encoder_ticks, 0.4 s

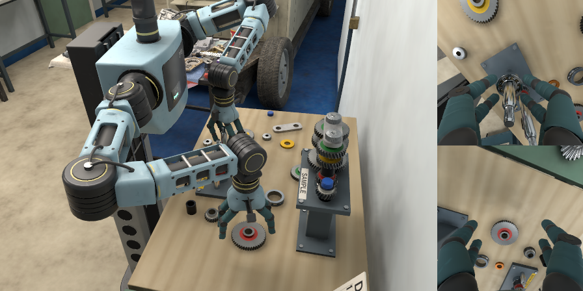R joints 98 87 -105 126 -94 86 22, 359 -351 126, -1 0 -100, -96 -28 1, 102, tips 19 -60 132, 19 58 132, -19 59 132, -19 -59 132. L joints 111 15 -112 133 -85 64 79, 246 8 119, 0 0 -100, 84 -55 0, 39, tips 20 27 130, 19 -28 131, -19 -27 131, -19 26 131. Torso joints 730. Base. Camera 443 -957 828, -18 78 -60, 98 19 -5
3169,3043,856,3484,983,3021,2303,102,19,-60,132,19,58,132,-19,59,132,-19,-59,132,3312,2222,773,3556,1079,2779,2948,39,20,27,130,19,-28,131,-19,-27,131,-19,26,131,730,0,0,2048

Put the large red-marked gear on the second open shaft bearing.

3067,2908,795,3490,881,2892,2463,109,19,-62,132,19,62,131,-19,63,132,-19,-63,131,3373,2490,712,3590,1115,2827,2697,48,19,31,131,19,-33,131,-19,-33,131,-19,33,131,729,0,0,2048
